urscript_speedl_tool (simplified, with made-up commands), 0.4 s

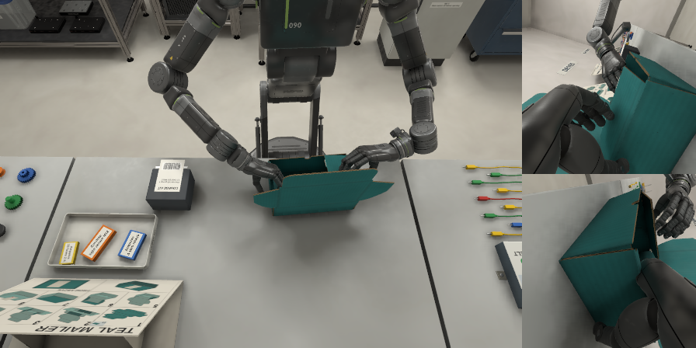R 20 866 444, 21 80 -56, 98 -13 18, 27, tips 15 26 124, 21 68 125, 5 68 125, -12 68 122, -28 70 109. L 259 801 465, -48 70 -53, 87 44 -21, 52, tips 15 -13 124, 21 -81 126, 4 -80 126, -13 -81 121, -27 -83 109. Base. Camera 1740, -1 86 51, 100 2 0

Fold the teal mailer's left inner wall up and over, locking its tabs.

right: speedl(in_tool([0.000, 0.000, 0.000, 0.00, 0.00, 0.00]), a=5)
right: rq_move(184)
right: set_thumb([0.000, 0.000, 0.000])
right: set_index([0.000, 0.000, 0.000])
right: set_middle([0.000, 0.000, 0.000])
right: set_ring([0.000, 0.000, 0.000])
right: set_little([0.000, 0.000, 0.000])
left: speedl(in_tool([0.035, 0.007, 0.045, -0.30, 0.00, -0.01]), a=5)
left: rq_move(118)
left: set_thumb([0.000, 0.000, 0.000])
left: set_index([0.000, 0.000, -0.003])
left: set_middle([0.000, 0.000, 0.000])
left: set_ring([0.000, 0.000, 0.000])
left: set_little([0.000, 0.000, 0.000])
set_base([0.000, 0.000, 0.000])
